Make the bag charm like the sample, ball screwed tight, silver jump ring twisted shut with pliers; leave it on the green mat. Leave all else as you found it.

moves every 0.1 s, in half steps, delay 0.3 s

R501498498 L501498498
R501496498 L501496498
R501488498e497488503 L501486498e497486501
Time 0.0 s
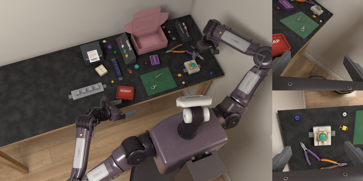C564 R603837471500600500406500465110e644752409 L495847396576546546563463432110e440822288

R501474498e497474503 L501474498e497472501
R502462496e497464503 L502464496e497460501
R502454496e497460501 L502454496e497458503
R501450498e496458500 L502448496e496458505
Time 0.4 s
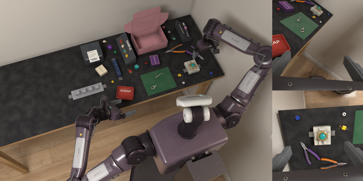C564 R603835471500600500406500465110e644751409 L495845396576546546563463432110e440822288

R501454498e495460502 L501454498e497458503
R501460498e497460503 L501460498e497458503
R501460498e497460503 L501462498e497458503
R501462498e497462503 L501462498e497458501
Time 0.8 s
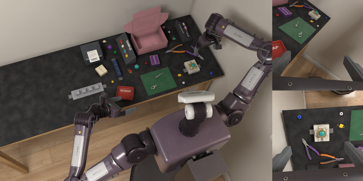C564 R603825471500600500406500465110e644742409 L495834395576546546563463432110e440813288

R501462498e497462503 L502462496e497458501
R501462498e497462503 L502462496e497458501
R503462497e497462503 L501462498e497458503
R503460497e497462503 L501460498e497460503
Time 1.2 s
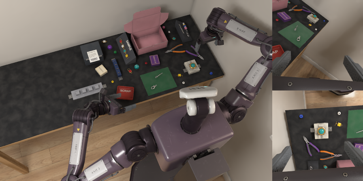C564 R602815471500600500406500465110e644731409 L495825396576546546563463432110e440802288

R501460498e497462503 L501460498e498460504
R501460498e496460505 L501460498e497458501
R501460498e496460505 L500460496e497456501
R501462498e497462503 L500462496e497456501
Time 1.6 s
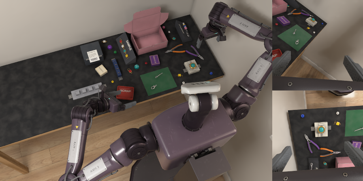C564 R603808471500600500406500465110e644725409 L495817396576546546563463432110e440796288

R501460498e497462503 L502460496e497458503
R502464496e498464504 L501464498e497458503
R502476496e499468506 L501476498e497460501
R501490498 L501488498e497474501
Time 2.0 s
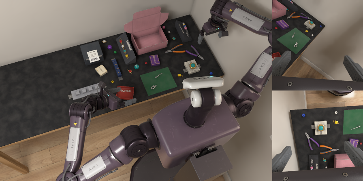C564 R603798471500600500406500465110e644714409 L495807395576546545563463432110e440785288

hold
R501498498
hold
hold
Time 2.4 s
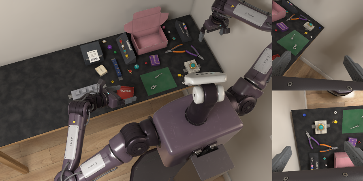C564 R603795471500600500406500465110e644710410 L495804396576546546563463432110e440780288

hold
hold
L502500501
L501504507500496500500
L501506513502494501500e499506508
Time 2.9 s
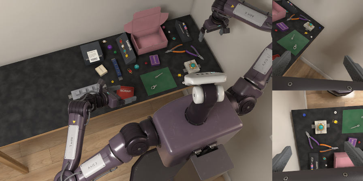C564 R603795471500600500406500465110e644710409 L495804396576546546563463432110e440780288

L501508518502494501500e497508512
L499512522500492500500e494504515
L500516526499490502500e493506517
L499518532501488503500e493508521
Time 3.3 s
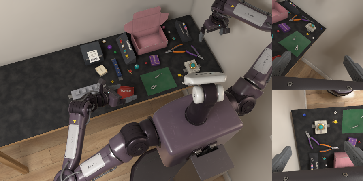C564 R603795471500600500406500465110e644710409 L495806399574546549566463434110e440781289

L499518537501486503500e494510524
L499522537499484502500e493508525
L499526539498484504500e493508527
L498530540498482506500e492508529
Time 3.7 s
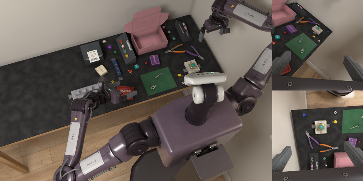C564 R603795471500600500406500465110e644710409 L495810407569547555572464440110e439783293

L498532540498482506500e491506531
L496534540498480506500e493506532
L494536539495480507500e492506534
L493538536495480507500e491504535
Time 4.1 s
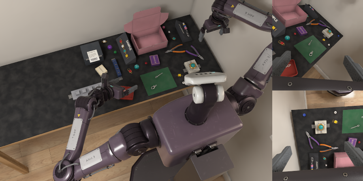C564 R603795471500600500406500465110e644710409 L494817416560550562580465451110e437784299

L488540534494478508500e492502534
L485544529493478510500e492500534
L483544525494478513500e492498534
L478544521494478513500e493498532
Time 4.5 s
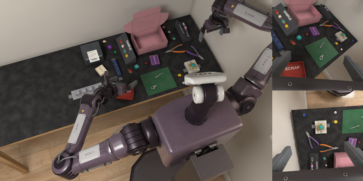C564 R603795471500600500406500465110e644710409 L492826425546556569589468466110e435785306

L476542516494478513500e495496533
L471540511494480515500e494494530
L468538508494480515500e494492530
L467536505494480515500e494492528
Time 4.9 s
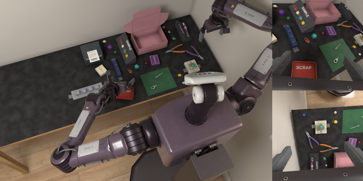C564 R603795471500600500406500465110e644710409 L487836431528563572596476483110e433783313

L465532500494482515500e496492524
L464526497496482514500e496490520
L464522497497484512500e496490520
L467520495497486512500e497492518
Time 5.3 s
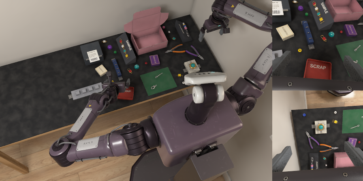C564 R603795471500600500406500465110e644710409 L480844433510569572599487499110e432781318

L472516494497488512500e497494516
L476512496499490508500e499494513
L480508496499492506500e500496511
L487504494499494506500e499498508
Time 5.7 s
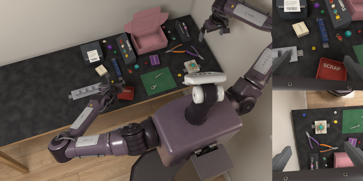C564 R603795471500600500406500465110e644710409 L473849432497570571599495509110e431779321

L493502495
hold
hold
hold
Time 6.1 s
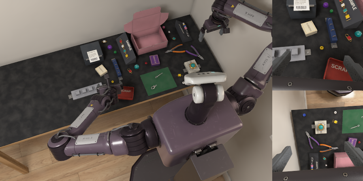C564 R603795471500600500406500465110e645710409 L469851432490571570599500515110e431778322

hold
hold
L502498496
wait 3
R478514501502496501460 L501498498500500500460
R452532505502492501460 L502498496500498500460
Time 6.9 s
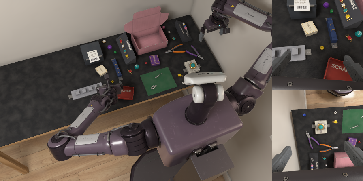C564 R603795471500600500406500465110e644710409 L469850431490571570599500514110e431777322

R439548506504484502460 L499500497500498500460
R435558504506474502500e473526538
R442560499507468503460e485534535 L501498498500502500460
R453554497509466504460 L503498497500502500460
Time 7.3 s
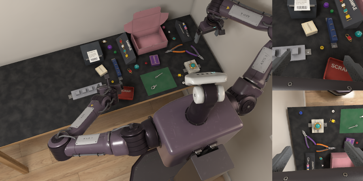C564 R596800472500600501408500460109e642710412 L469850431489571570599500515103e431778322

R463548495509466504460 L502498496500500500460
R469546491509464504462 L502498496500500500473
R474542491509464504500
R476538494510466502500
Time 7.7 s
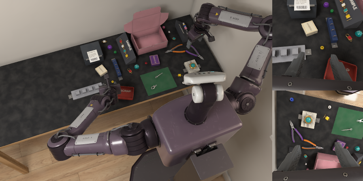C564 R582814472497600507423502437070e637717420 L469851431490571570599500515038e431777322

R479536493508466501500
R481534494509464500500
R483532493511464500500
R484528491511466500500
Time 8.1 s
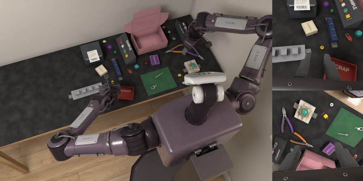C564 R577823471493599511440505420065e636719421 L469850431490571570599500515026e431777322

R486526492511466500500
R485526494512466498500
R487524494512466498500
R490524493512466497500e500518511
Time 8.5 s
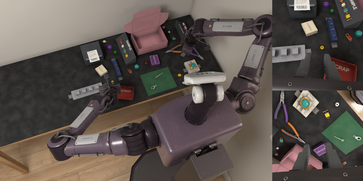C564 R573830470489598516464512407032e634720423 L469850431490571570599500515026e431777322

R490522493512466497500e506526511
R490520493512466497500e500520509
R492520494512466497500e492510508
R492518494512466497500
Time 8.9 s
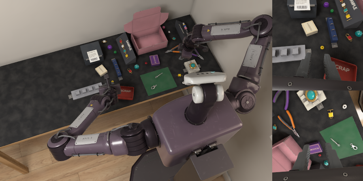C564 R570836469486597522490521403032e633722425 L469850431490571570599500515026e431777322

R492516492513466495500
R492516492513468495500e503520508
R492516494515468496500e508524508
R493516495515466496500e498512506
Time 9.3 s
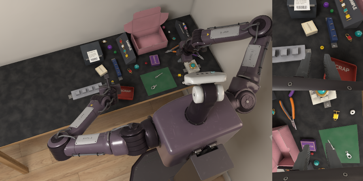C564 R568841468483595528520531407032e632725426 L469850431490571570599500515026e431777322

R495512496514466493500e489504506
R493510495515468491500
R493510495515468491500
R495512496515468491500e498512506
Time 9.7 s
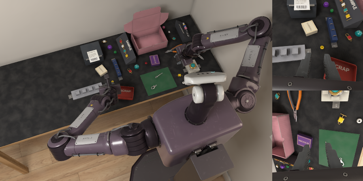C564 R566844467479592532541538417032e633728427 L469851431490571570599500515026e431777322

R495510496516468494500e509522504
R498508495517468492500e505516504
R497508497517470492500e491506505
R495508496515470491500e489504506
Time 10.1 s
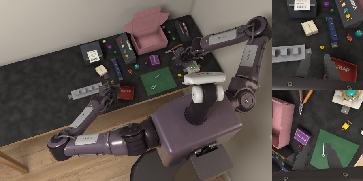C564 R564847466476589538565544438032e632730428 L469851431490571570599500515026e431777322

R495506496516470489500e505516504
R497504497518470488500
R499504497518470488500
R497502497518470488500
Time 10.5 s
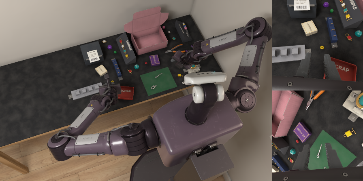C564 R563849466473587542579545458032e631731429 L469850431490571570599500515026e431777322

R497504497518470488500e498508504
R497504497516470487500e514522502
R497502497516472487500
R499502497518472488500
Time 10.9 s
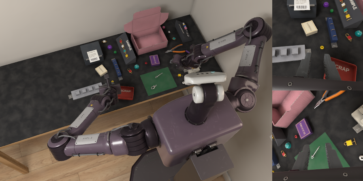C564 R562850466471583548591540488032e631732430 L469850431490571570599500515026e431777322

R499500497519470486500e492502503
R499498497519472486500e504512502
R499498497519474486500e501512503
R498498499520474485500
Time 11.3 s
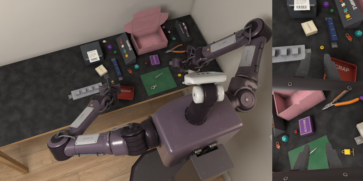C564 R561851466467579552594530514032e631734430 L469850431490571570599500515026e431777322

R500498500520474485500e489502504
R501498498517474486500
R499498497516478487500e497502503
R498496499516480489500
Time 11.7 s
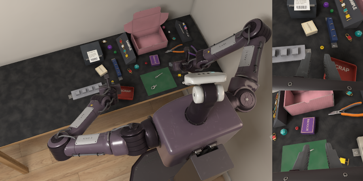C564 R561851466466575556593517534032e631735430 L469850431490571570599500515026e431777322

R499498497510484491500
R501498498509488493500e495502502
hold
hold
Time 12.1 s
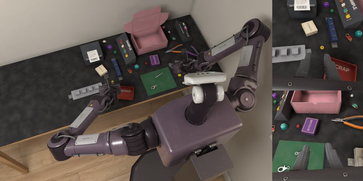C564 R560850465463572559586503551032e630735431 L469850431490571570599500515026e431777322

R501498498500498500500
hold
hold
hold
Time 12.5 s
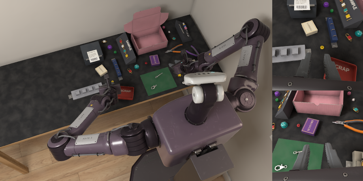C564 R560850466462571560585500553032e630735431 L469850431490571570599500515026e431777322

hold
R502498496
hold
R502500496
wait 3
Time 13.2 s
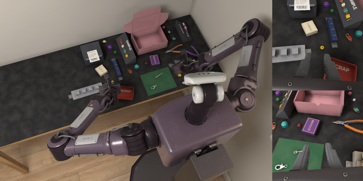C564 R560850465462571559584500554032e630735431 L469850431490571570599500515026e431777322

B500501497
B500504488
B500507475
B500511462
B501514451
B501517442
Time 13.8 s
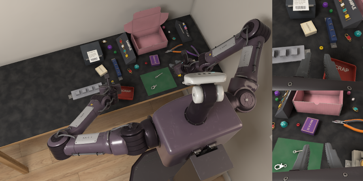C564 R562850465463571560585500553032e631735429 L470850432491571570599500513026e430777324

R501498498 B501519435
B501521430
B502522427
B502521427
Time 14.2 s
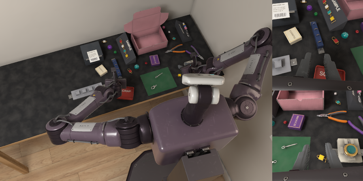C564 R576850462472571565592500540032e639735417 L481850443501571571600500499026e425777341

B501520429
B501519434
B501517442
B501514451
